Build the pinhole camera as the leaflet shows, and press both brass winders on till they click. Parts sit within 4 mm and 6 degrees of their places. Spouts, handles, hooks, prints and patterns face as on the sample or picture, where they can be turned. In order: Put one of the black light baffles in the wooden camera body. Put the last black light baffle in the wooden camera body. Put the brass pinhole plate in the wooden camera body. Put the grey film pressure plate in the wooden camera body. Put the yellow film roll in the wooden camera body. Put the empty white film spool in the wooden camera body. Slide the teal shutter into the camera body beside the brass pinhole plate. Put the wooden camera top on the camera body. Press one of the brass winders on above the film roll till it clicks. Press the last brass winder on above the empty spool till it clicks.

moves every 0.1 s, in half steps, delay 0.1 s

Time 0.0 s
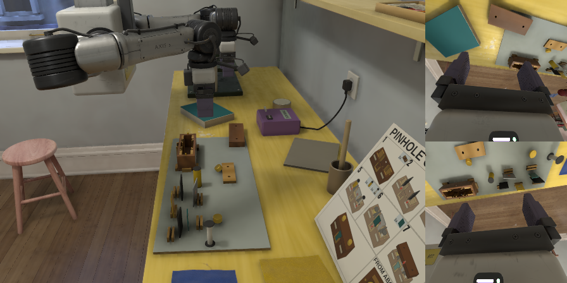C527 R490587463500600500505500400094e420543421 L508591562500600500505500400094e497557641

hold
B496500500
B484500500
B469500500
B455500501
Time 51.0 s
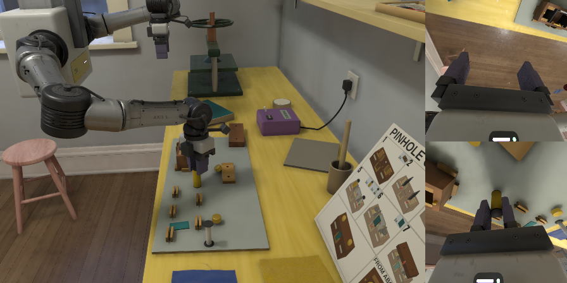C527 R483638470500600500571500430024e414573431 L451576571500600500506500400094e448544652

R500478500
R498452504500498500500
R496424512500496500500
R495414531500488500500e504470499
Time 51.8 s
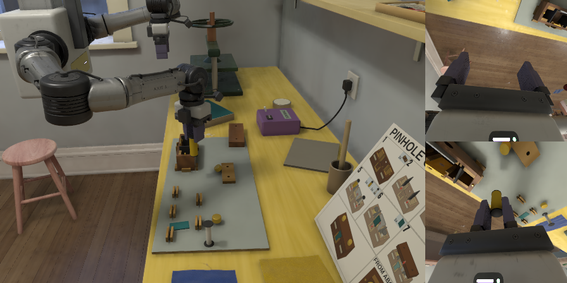C527 R481617484501600500583499444024e416565431 L451576571500600500506500400094e448545652

R481498596501462502500
R481500596500462500500
R481502596500462500500
R480502597500462500500
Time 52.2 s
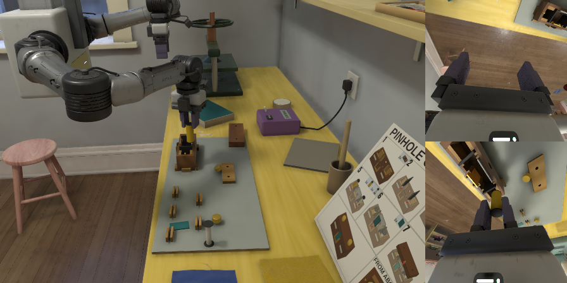C527 R477616504501600500595499469024e425566438 L451576571500600500506500400094e448545652

R481500596500462500500e551502552
R485508586500464500500e547500550
R487524572501470502500
R490536548501482502500
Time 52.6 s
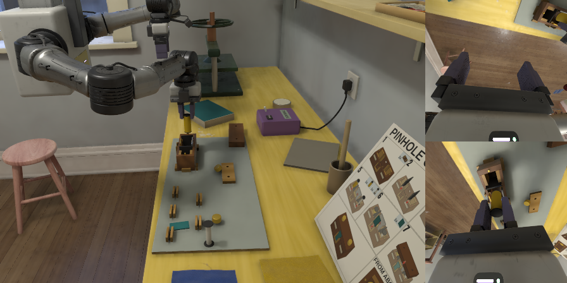C527 R473618523500600500600500495024e436567448 L451576571500600500506500400094e448544652

R494532523500492500500
R499524506
hold
hold
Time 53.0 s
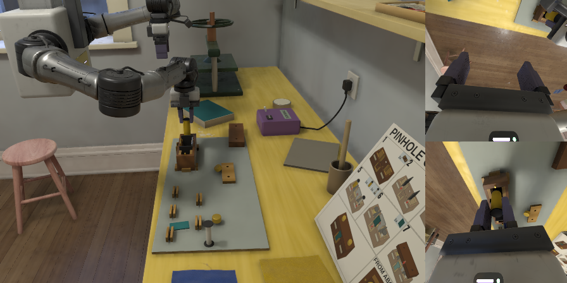C527 R472624527500600500600500501024e439571453 L451576571500600500505500400094e448545652

hold
R500504500
R502506499502500499500
R502510499
R500510500
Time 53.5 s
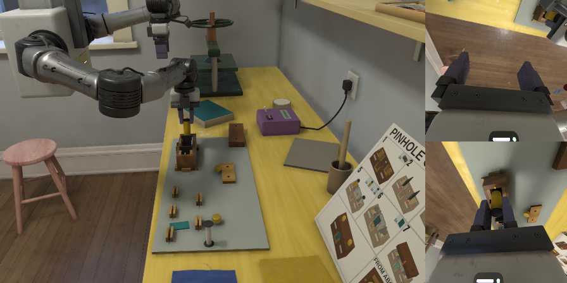C527 R472624527500600500600500501024e439571453 L451576571500600500506500400094e448545652

R500508500
hold
hold
hold
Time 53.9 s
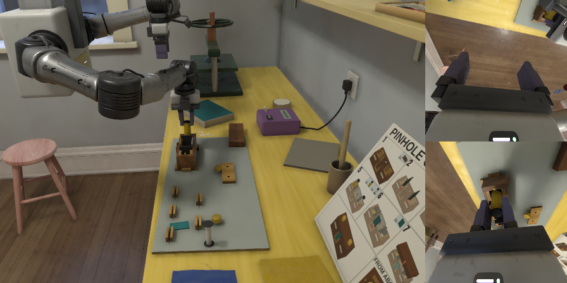C527 R472626527501600501600499501024e439572453 L451576571500600500506500400094e448545652

R500512500
R500526500
R498542501
R500546500
R500542500
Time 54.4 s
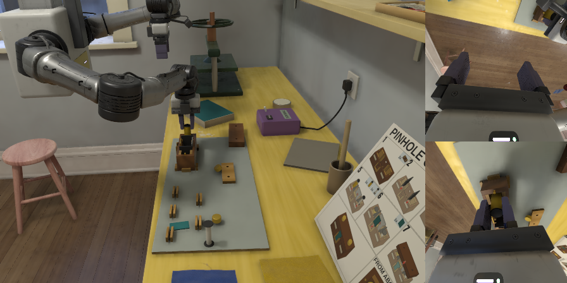C527 R472630527501600501600499501024e439574453 L451576571500600500506500400094e448545652

R500530500
hold
R500504500
hold
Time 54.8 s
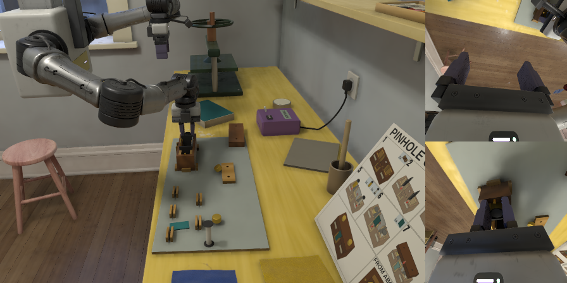C527 R472637527500600501600500501024e439578454 L451576571500600500506500400094e448545652

hold
R500502500499500498521
hold
R500502500500500500500
hold
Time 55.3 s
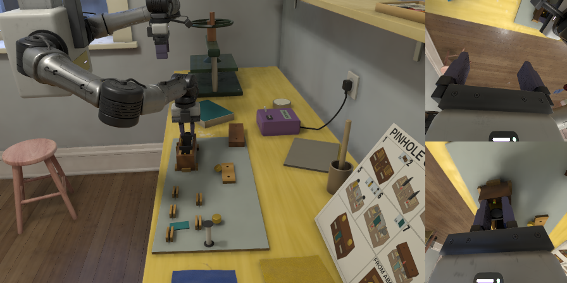C527 R472637527501600500600499501024e439578454 L451576571500600500506500400094e448545652

hold
hold
hold
hold
R500492500
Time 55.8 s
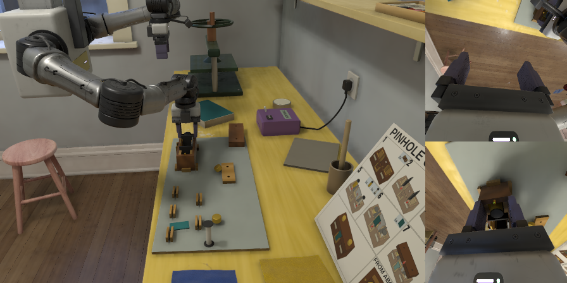C527 R472637527501600500600499501045e439578454 L451576571500600500506500400094e448545652

R500478500
R504468485
R507466458
R510474430e465474454
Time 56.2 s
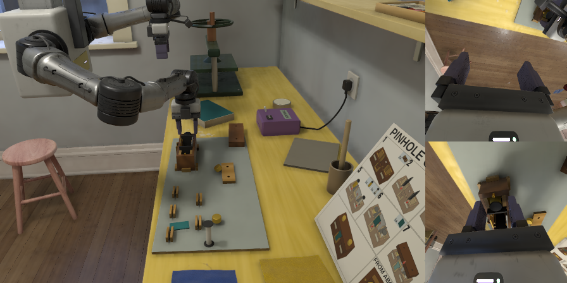C527 R473633526501600500600499501045e438576453 L451576572500600500506500400094e448545652

R513484406e453474443
R516492394
R516498389
R517498391
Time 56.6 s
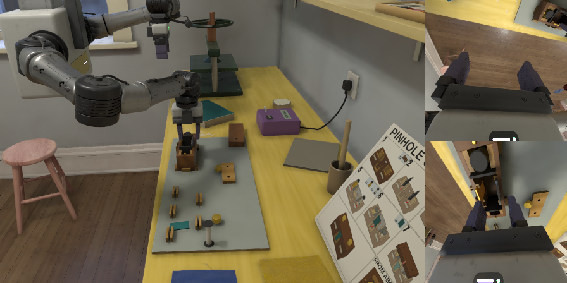C527 R476629506501600500600499501045e429571442 L451576571500600500505500400094e448545652

R517502391
R518500390
R518500390
R517500391e460488474
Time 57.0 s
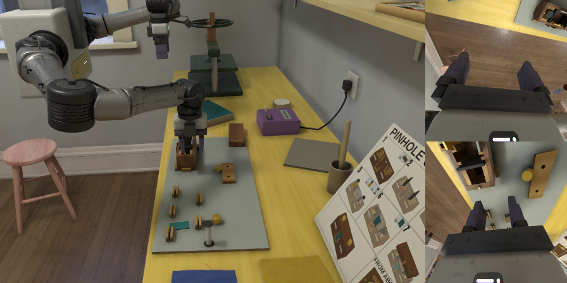C527 R479629483501600500600499501045e417570433 L451576571500600500506500400094e448545652

R517500391e465484478
R517500391
R517500391500502500500
R517500391
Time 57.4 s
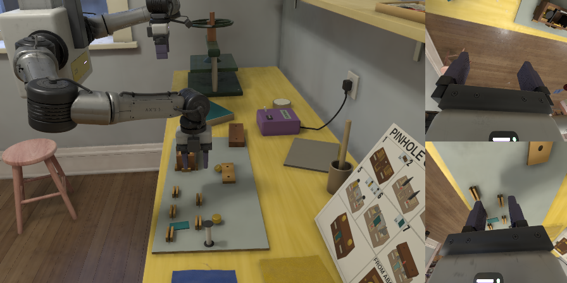C527 R483629460501600500600499501045e410568428 L451576571500600500506500400094e448545652

R517500391
R517500391
R517500391
R517500391
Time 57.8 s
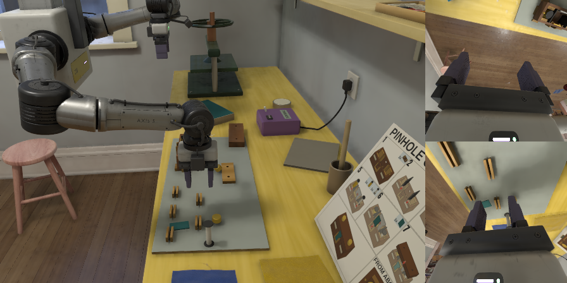C527 R486629437500600501600500500045e406568426 L451576571500600500506500400094e448545652

R518500393
R518502397e526500513
R516506408
R514508429
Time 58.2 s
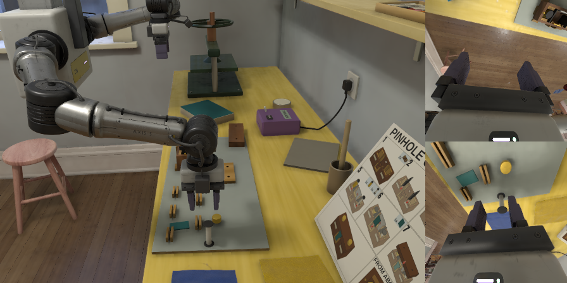C527 R489630414500600501600500500045e409568427 L451576571500600500506500400094e448545652

R506514457
R503512481
R503506493
hold
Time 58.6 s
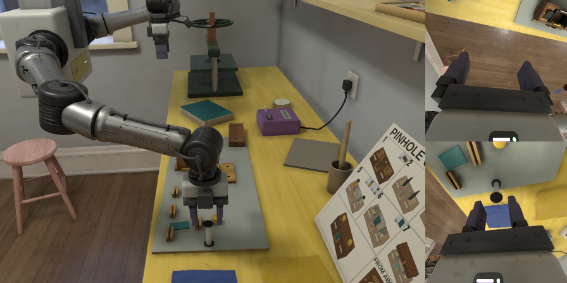C527 R490632406500600501600500500045e414570430 L451576571500600500505500400094e448545652

hold
hold
hold
R501514502
R501528502
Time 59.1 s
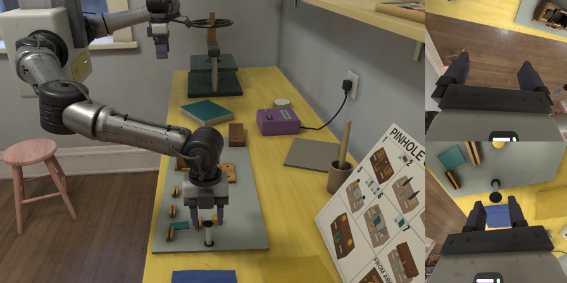C527 R491632406501600500600499500045e414570430 L451576571500600500506500400094e448545652

R500534503
R500528503
R500518500
hold
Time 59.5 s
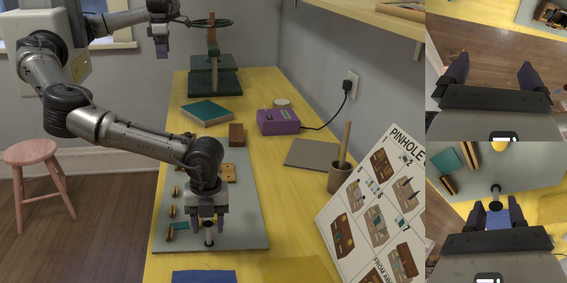C527 R491638406500600500600500500045e415573431 L451576571500600500506500400094e448545652

hold
hold
R500500500498500501460
R500500500498500501460
R501500502500500500460
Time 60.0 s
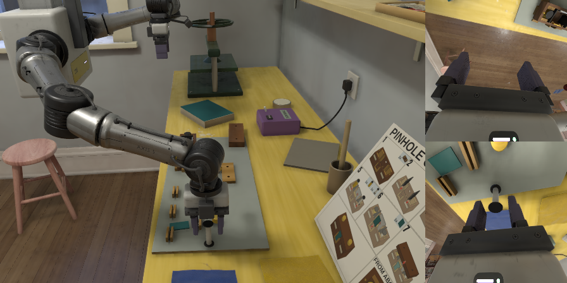C527 R491639406500600500600500500045e415573432 L451576571500600500506500400094e448545652

R500498500500500500460
R500500500500500500467
R500500500
R500498500
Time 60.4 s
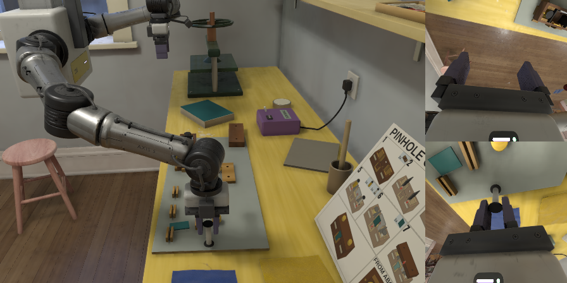C527 R491639406500600500600500500024e416573432 L451576571500600500506500400094e448545652

R500486500
R500468503
R498440511
R494420523
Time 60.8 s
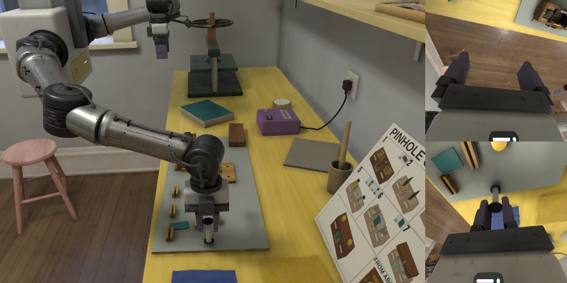C527 R491635407500600500600500500024e415572431 L451576571500600500506500400094e448545652

R488420550
R482440576e462470477
R480466597e466478482
R478486605
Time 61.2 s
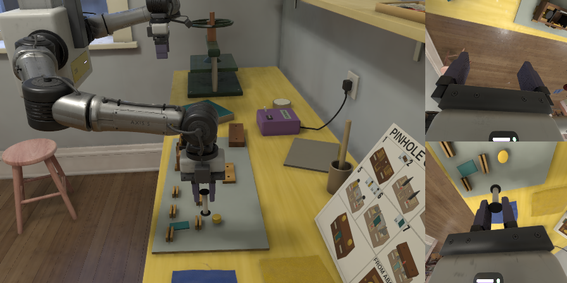C527 R489620416501600499600499500024e408565427 L451576571500600500505500400094e448545652

R476498609
R476502609
R477502611
R477502611
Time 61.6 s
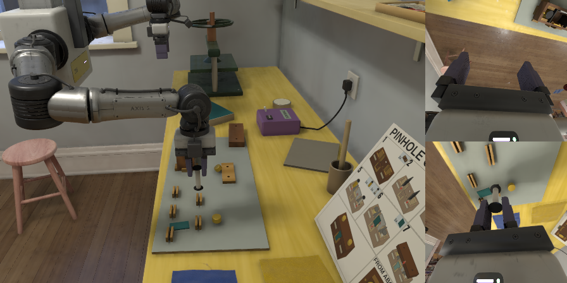C527 R484618438501600499600499500024e404564425 L451576571500600500506500400094e448544652

R477502611
R479504610e521498510
R479502610
R477500611
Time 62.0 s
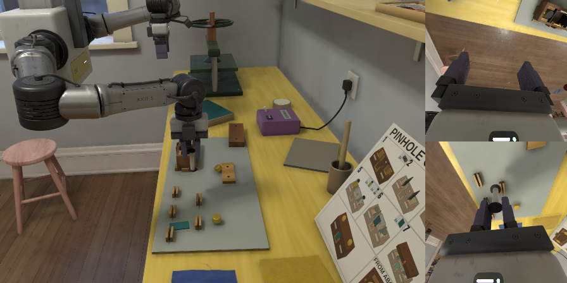C527 R479619461500600499600500500024e406565426 L451576571500600500506500400094e448544652

R476502609
R477506606
R480512594
R484518579e540504526
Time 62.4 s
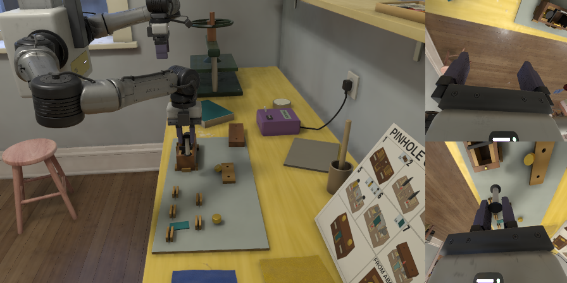C527 R475619484500600500600500500024e414566430 L451576571500600500506500400094e448544652

R489522551
R494522523
R497516507
hold
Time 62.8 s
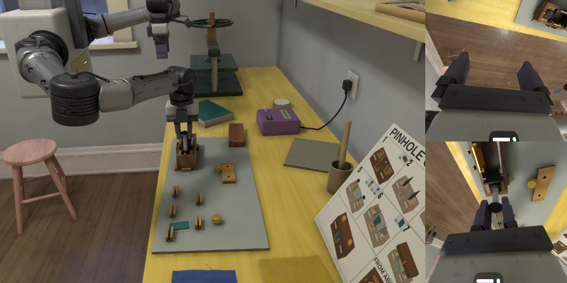C527 R472623496500600500600500500024e420567434 L451576572500600500506500400094e448545652

hold
hold
hold
R502504499
R501508502
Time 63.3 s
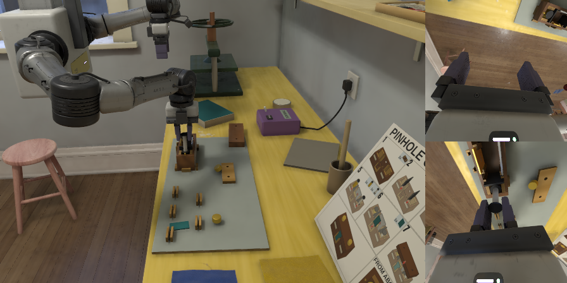C527 R472624496500600500600500500024e420568434 L451576571500600500506500400094e448545652

R501510502
R500506500
hold
hold
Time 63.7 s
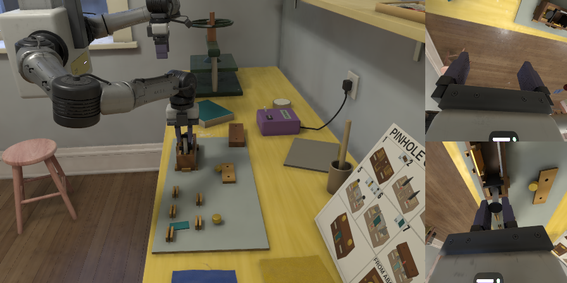C527 R472626496500600500600500500024e420568434 L451576571500600500506500400094e448545652

R500500500
R500502500
R500514500
R500526500
R500540500
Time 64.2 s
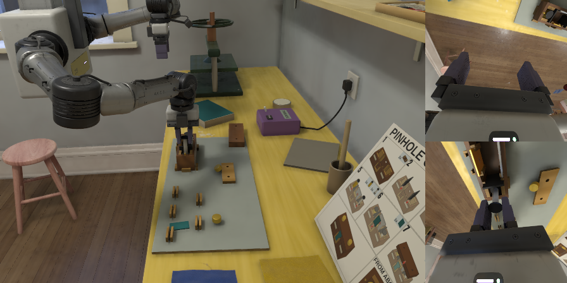C527 R472627496500600500600500500024e420569434 L451576571500600500506500400094e448545652

R500546500
R500540500
R500530500
R500516500
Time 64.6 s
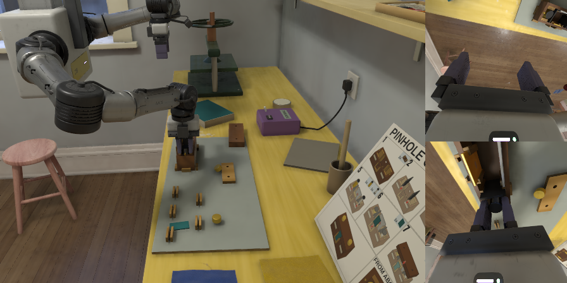C527 R472636496500600500600500500024e420572435 L451576571500600500506500400094e448545652

hold
hold
R500500500500500500520
hold
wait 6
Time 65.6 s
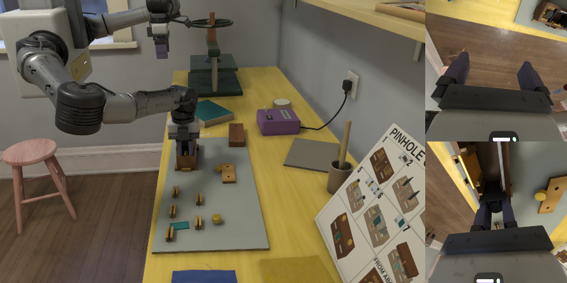C527 R472637496500600500600500500024e420573435 L451576571500600500506500400094e448545652

hold
hold
R500498500
R500488500
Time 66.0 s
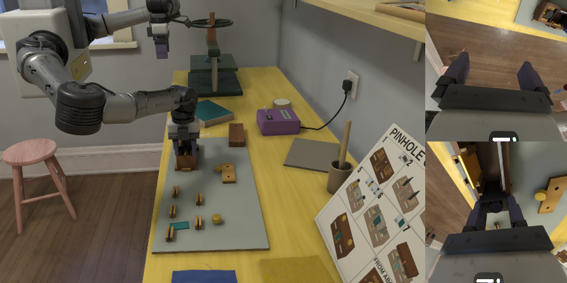C527 R472637496500600500600500500044e420573435 L451576571500600500506500400094e448545652

R500476497500502500500
R499472481495510503500
R501476463490520507500
R501482448488528511500
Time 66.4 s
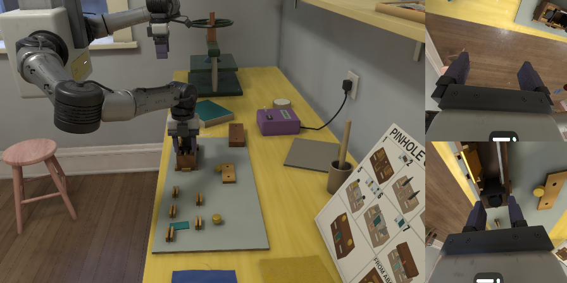C527 R472633494499600499600501497044e420571434 L451576571500600500506500400094e448545652

R500490441486532512500
R501494438486534512500
R501498438486532512500e494486495
R499498440486532512500e495492496
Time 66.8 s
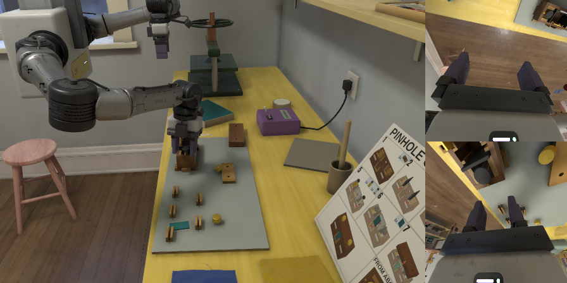C527 R472631483490599491597507475044e418570433 L451576571500600500506500400094e448545652

R501498438485532513500e495496496
R499500440485534513500e495496496
R499500440486534512500
R499498440486532512500
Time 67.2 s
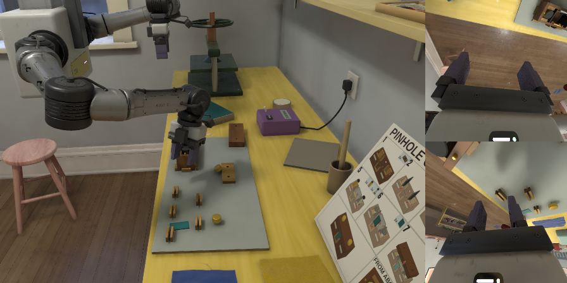C527 R472630470478596485587512452044e417568432 L451576571500600500506500400094e448545652

R499498440485532513500
R500498441485532513500
R500500441486532512500
R499500442486532512500
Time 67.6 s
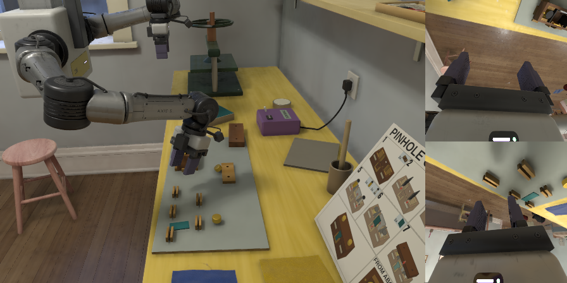C527 R472630457465592482572513431044e416568432 L451576571500600500506500400094e448545652

R499498442486532512500
R502498443485532513500
R502498443485532513500
R499500442486532512500
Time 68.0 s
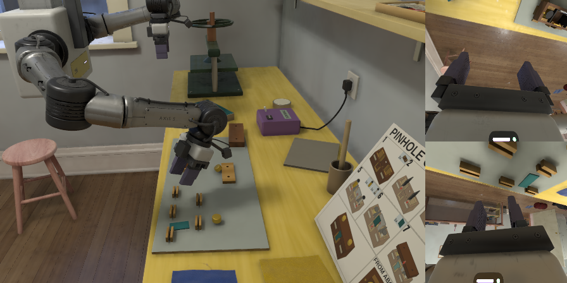C527 R472630445453587483552511416044e418569433 L451576571500600500506500400094e448545652

R499504442486532512500
R500510441485532513500
R503518444485532510500
R501534453487528509500e530514525
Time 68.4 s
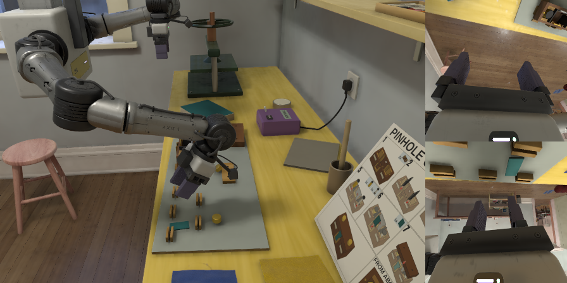C527 R472631433441580487530506405044e421571435 L451576571500600500506500400094e448545652

R500548461490522510500e529524531
R501544477493512505500
R500532490
R500516497
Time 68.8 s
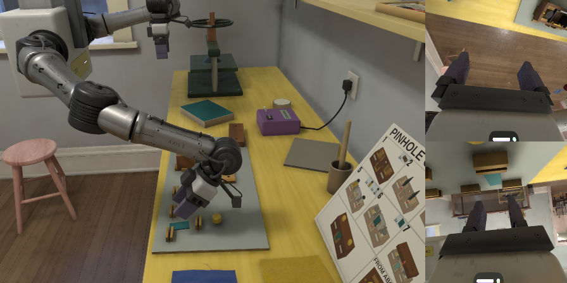C527 R472639425435575492513501401044e427576441 L451576571500600500506500400094e448545652

R500506500500500500500
hold
hold
R500508500
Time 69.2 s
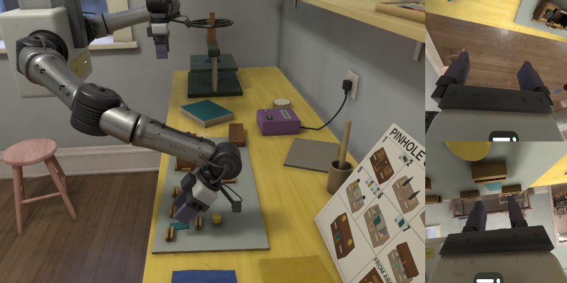C527 R472641424435575492513500401044e427577441 L451576571500600500505500400094e448545652

R499518498
R498528501
R500530503
R500526503
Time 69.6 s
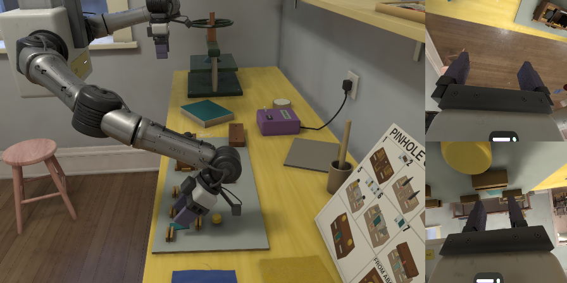C527 R472644424435576492513500401044e428579442 L451576571500600500506500400094e448545652

R500520500
hold
hold
hold
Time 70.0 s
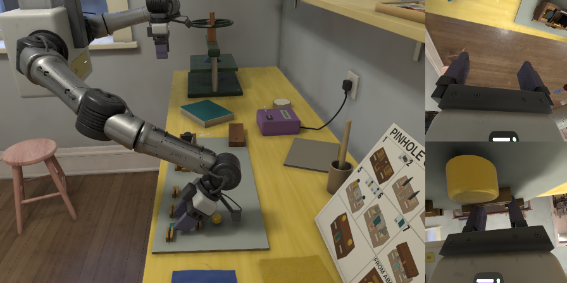C527 R472648425435576492513500401043e429581444 L451576571500600500506500400094e448545652

R500502500500498500460
R500502500500498500460
R498502501500500500460
hold
R500502503500500500465
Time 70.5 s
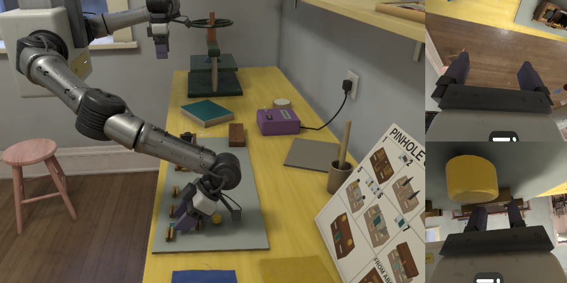C527 R472648424435576491514500401035e429581444 L451576571500600500506500400094e448545652

hold
hold
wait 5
R500488503
R500468503
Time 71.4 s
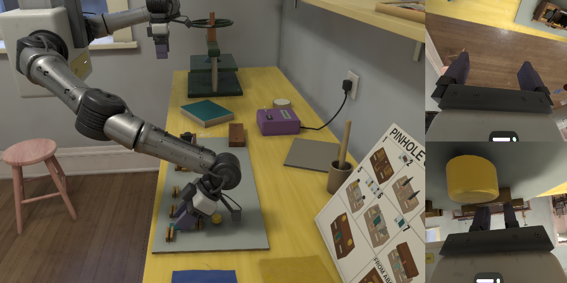C527 R472648424435576491514500401027e429581444 L451576571500600500506500400094e448545652

R499436506500500497500
R499412513501502494500
R495406535502502486500e455444453
R493418561503502476500e450450452
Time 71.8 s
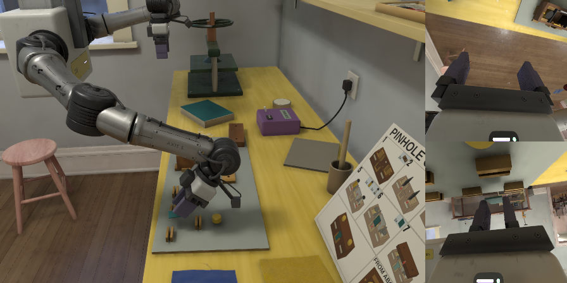C527 R472637426437577491514499401027e424575438 L451576571500600500506500400094e448545652

R490448580503504469500e443464457
R491474592502506464500
R491494596504504463500
R493502598505504462500
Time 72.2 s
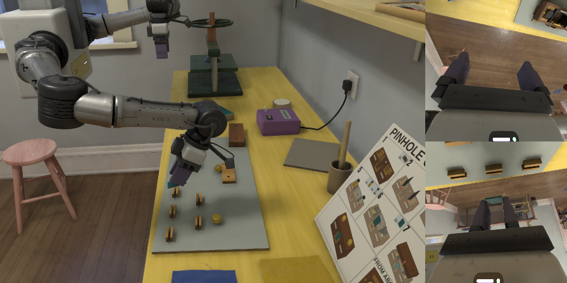C527 R470624441454589493511498401027e413567429 L451576571500600500506500400094e448545652

R491504599505504462500
R491504596504504461500
R493504598504504461500
R493504598504504461500e489500495
